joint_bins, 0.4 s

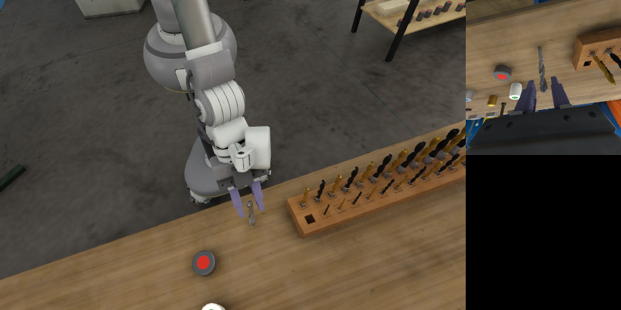R joints 1 51 1 98 -18 1 18, 652 -1 119, 50 0 -87, 0 100 0, 32. Torso joints 257. Camera 852 -36 603, -57 7 -82, 30 95 -12

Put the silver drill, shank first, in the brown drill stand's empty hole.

127 131 127 126 128 127 128 86 128
